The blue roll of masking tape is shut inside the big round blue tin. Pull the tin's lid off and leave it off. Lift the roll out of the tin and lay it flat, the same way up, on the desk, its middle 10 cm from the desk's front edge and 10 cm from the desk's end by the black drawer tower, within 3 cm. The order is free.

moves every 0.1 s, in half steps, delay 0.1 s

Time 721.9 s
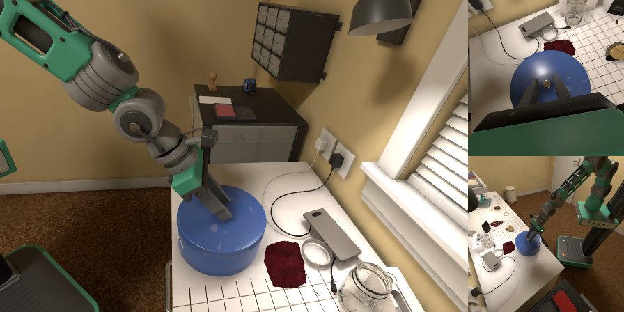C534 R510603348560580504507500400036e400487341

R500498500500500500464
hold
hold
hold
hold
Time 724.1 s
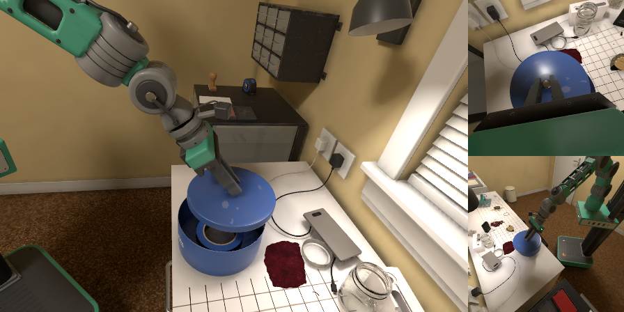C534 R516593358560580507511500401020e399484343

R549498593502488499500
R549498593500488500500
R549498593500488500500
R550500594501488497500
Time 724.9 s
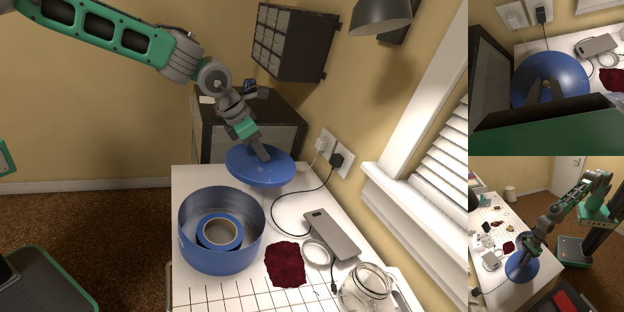C534 R537597396558580516527500404020e413507358

R520586537501492497500
R511584519502494499500
R505570507
R502548499
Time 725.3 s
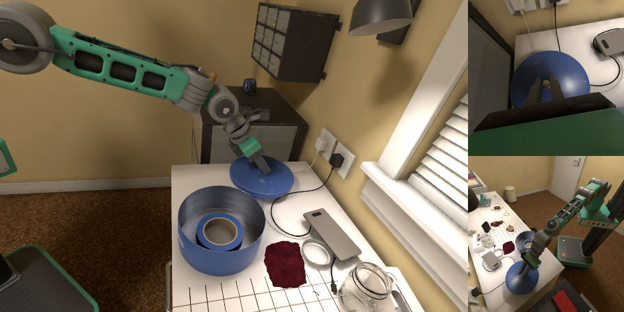C534 R540614403557580519532500405020e418527362

R499532498499500498520
R499518498
hold
hold
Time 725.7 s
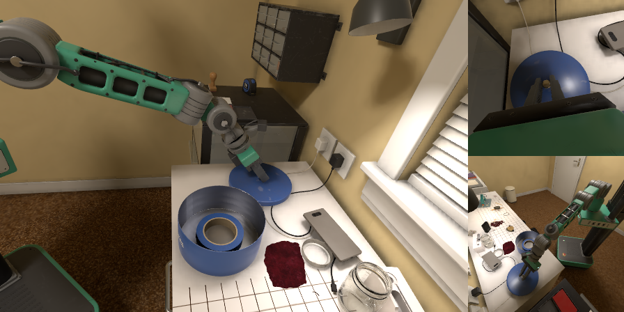C534 R540620403557580519532499405020e419533362

hold
hold
hold
hold
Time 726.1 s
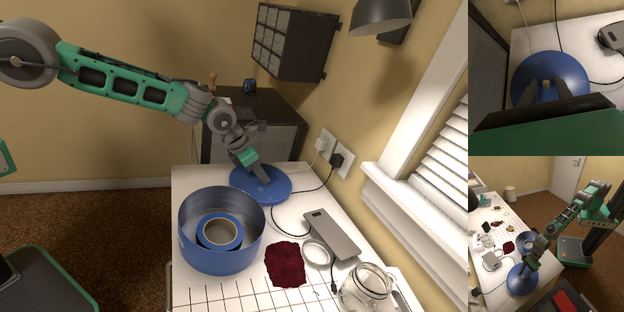C534 R540620403557580519532500405040e419533362

R500500500
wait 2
R491478494
R481452486
R469424475499500506500
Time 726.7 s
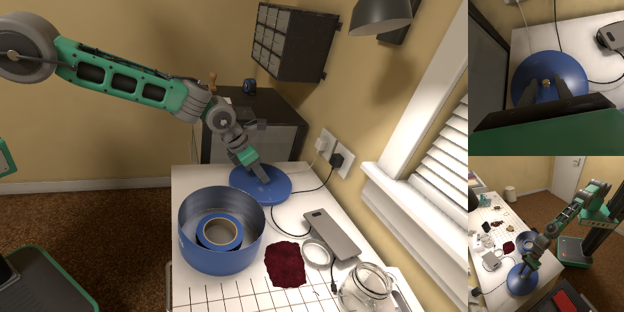C534 R539617402558580519532500405040e418531362

R457418462497500514500
R455422441494500519500
R453436421493500524500
R456460404490500528500
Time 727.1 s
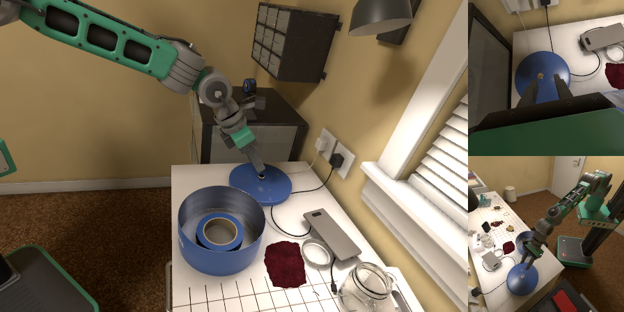C534 R531601393550585517532500405040e414510358

R460480392490500531500
R463494385490500531500
R464500384490500531500
R464504384490500531500
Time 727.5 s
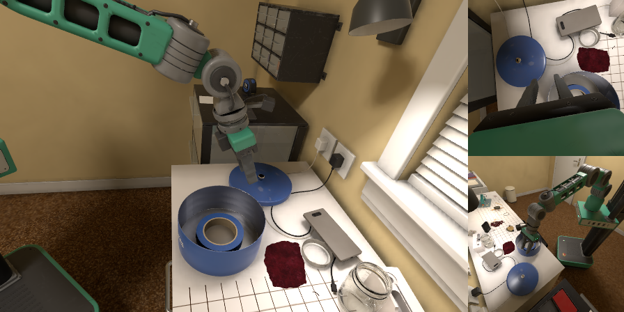C534 R523597370533594511532500405040e414502349

R466506383490500531500
R467510384490500531500
R467514392490500528500
R475522413491500526500
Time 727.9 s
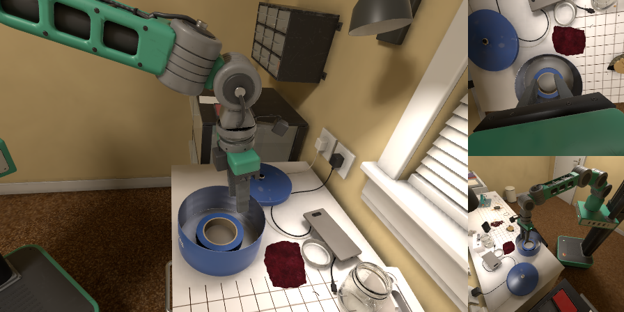C534 R516598347512599505532501405040e417506340

R482526442492500520500
R489522474495500513500
hold
hold
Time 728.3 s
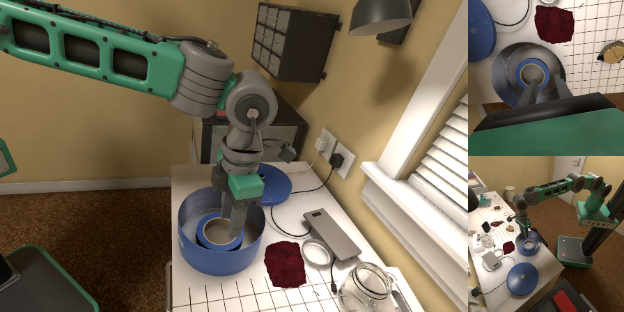C534 R512602337500600501532501405040e421515336

hold
R500518500500500500496
R500536500
R499560498
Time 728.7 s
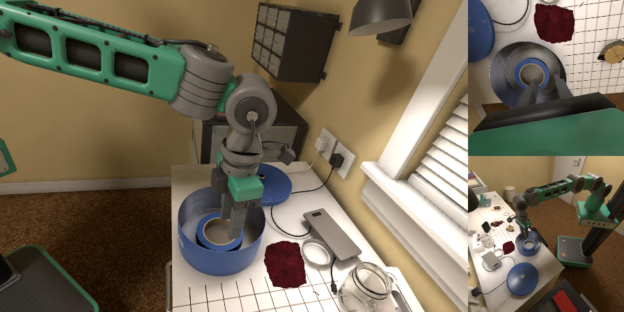C534 R512604337500600501532501405040e421516336

R502572499
R500574500499500498500
R500562500
R500546500
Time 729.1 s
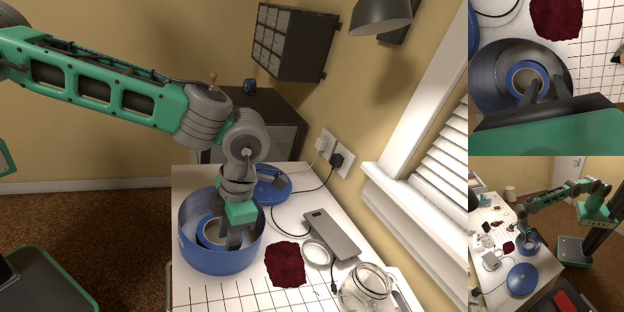C534 R512619337500600500532500405036e423524337

R500536500
R502518499
hold
hold
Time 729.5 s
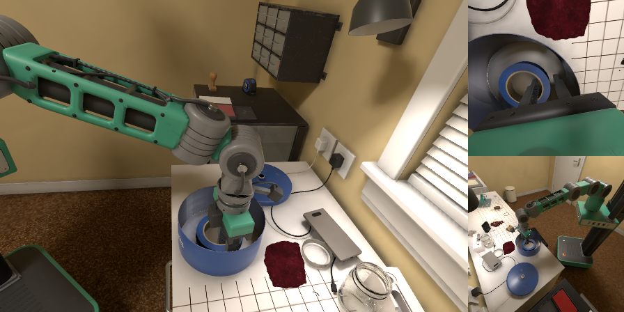C534 R512625337500600500532500405036e423529337

R500500500498500501464
hold
hold
hold
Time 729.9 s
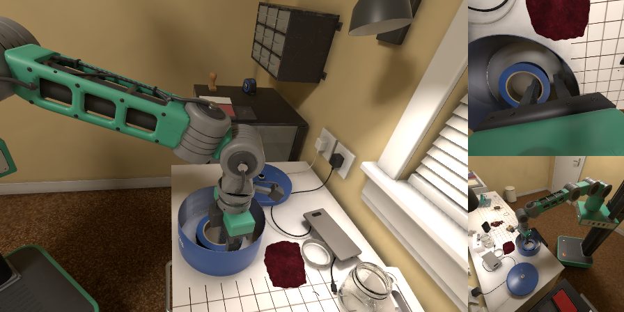C534 R512625336500600499532500405031e423530337

hold
hold
hold
hold
R500486500
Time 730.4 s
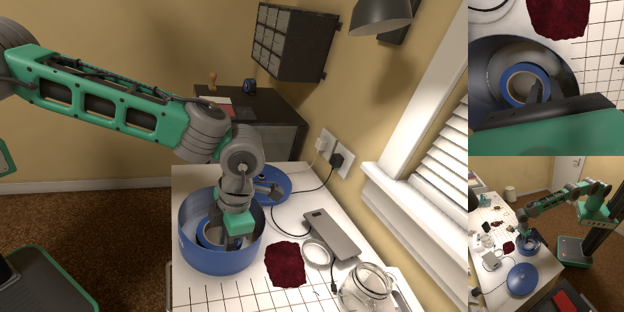C534 R512625337500600500532500405018e423530337

R500468500
R500442500
R498428501
R498420501
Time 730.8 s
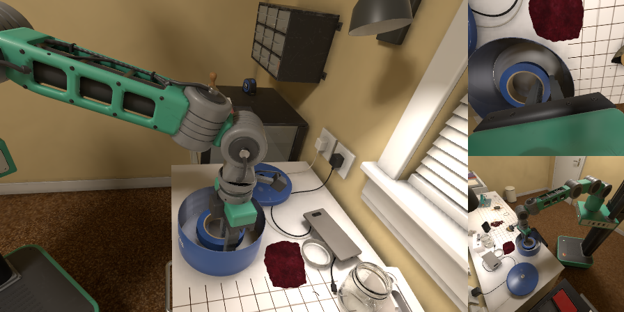C534 R512617337500600499532499405018e423525337

R498422501
R497436499
R497456499
R497478499
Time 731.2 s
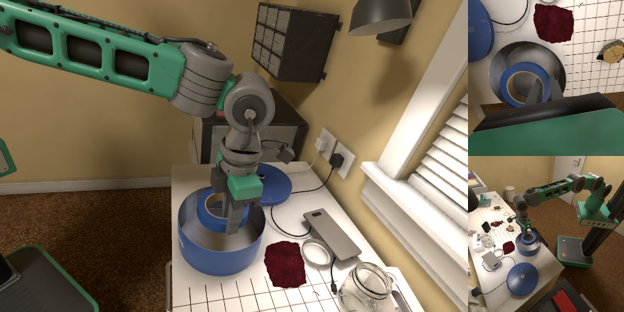C534 R512602337500600499532499405018e421515337

hold
R500498500
hold
R501498504
R495500521
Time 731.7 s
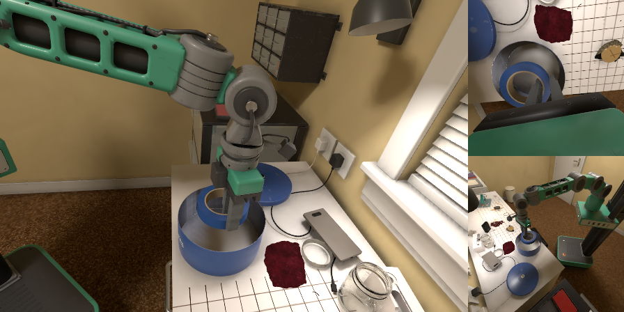C534 R512600337500600499532499405018e421514337

R489500544
R481498571502500499500
R477498591
R474498600
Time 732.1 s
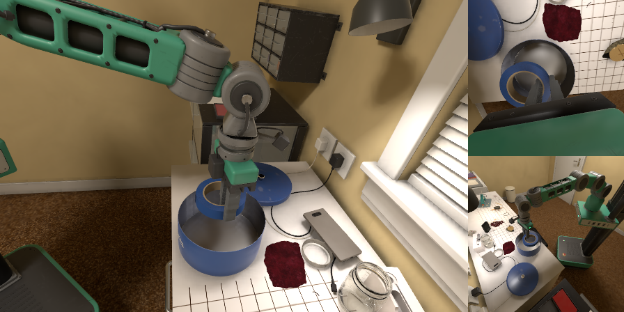C534 R510600345500600500532500405018e419511341

R472500604
R472500604
R473502603
R475516597
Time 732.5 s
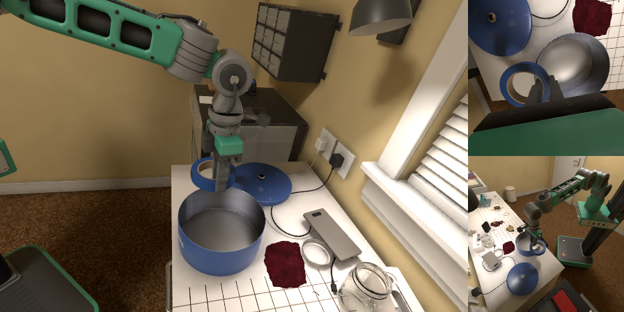C534 R504600367500600500532499405018e416506351

R477538591
R483566570
R487584548
R494582523
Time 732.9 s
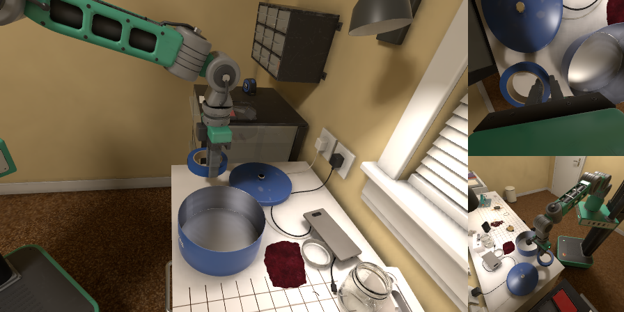C534 R500608386500600499532499405018e415511359

R498570508
R500552500
R502536499502500499518
R502518499
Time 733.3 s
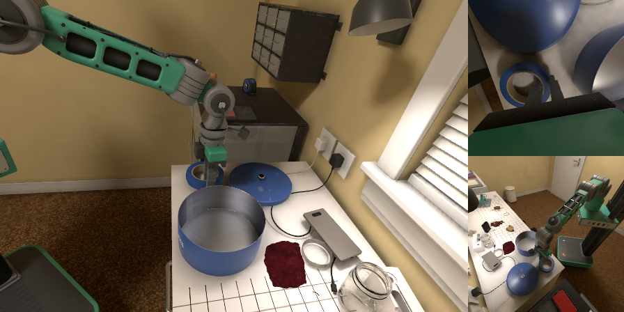C534 R499623389500600500532500405018e417520361

hold
hold
hold
hold
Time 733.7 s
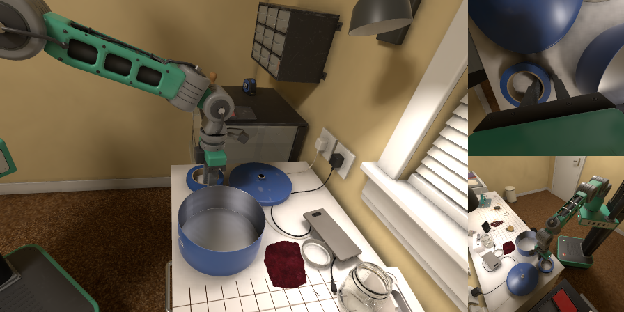C534 R499625389500600500532500405036e417521361

hold
hold
R500480500
R498458501
R497430499
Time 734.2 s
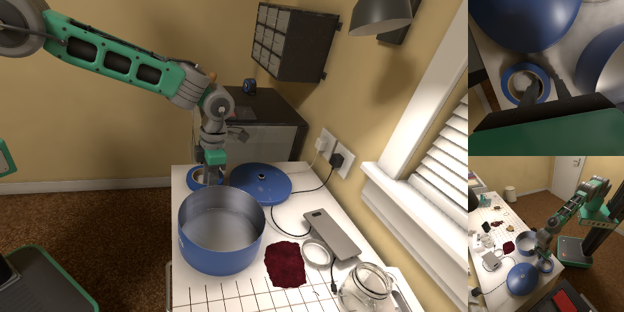C534 R499623389500600500532500405036e417520361

R492414498
R482406495
R467408494500498500540
R454414490498500501540
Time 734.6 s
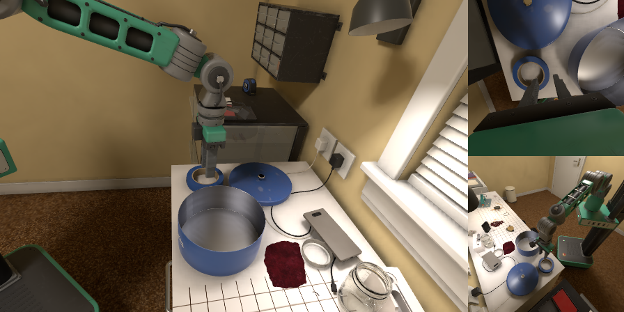C534 R496606388501600501532500405036e414508360

R449422489498500501540
R454442490499500503540
R466458492499500503540
R482480495499500503540
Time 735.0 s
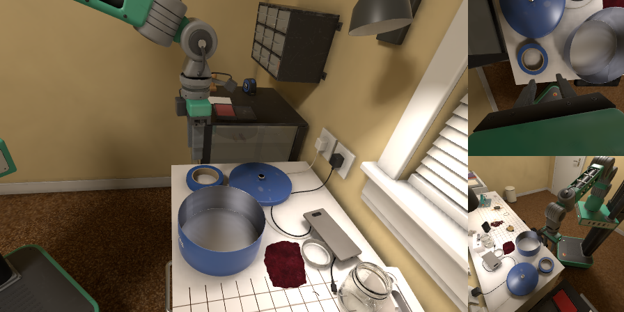C534 R487591387501600501532500405054e405491358

R494494499499500503540
R499500498500500500540
R500500500500500500534
hold
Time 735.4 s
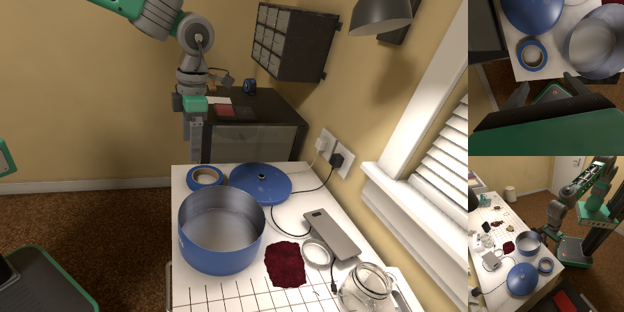C534 R485589386501600500532500405089e403488357

hold
hold
hold
hold
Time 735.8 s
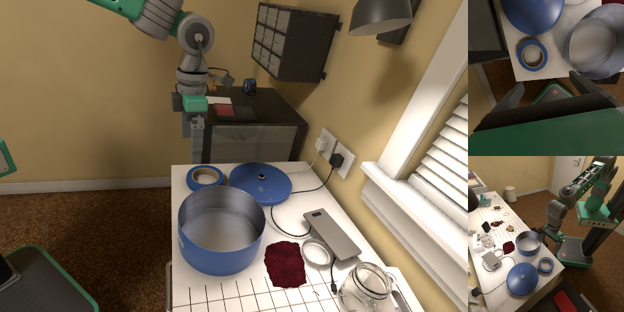C534 R485589386500600500532500405110e403488357

hold
hold
hold
hold
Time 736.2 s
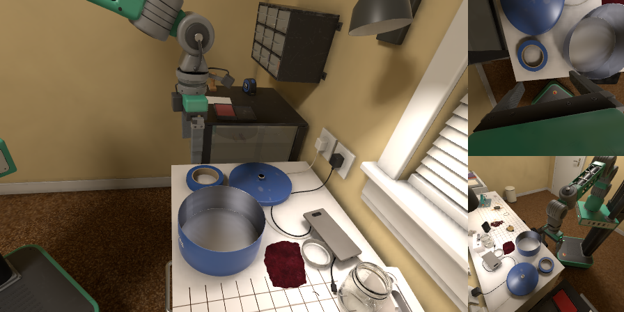C534 R485589386500600500532500405110e403488357

hold
hold
hold
hold
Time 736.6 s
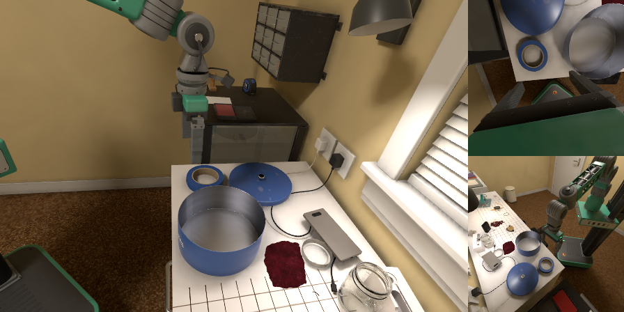C534 R485589386500600500532500405110e403488357

done
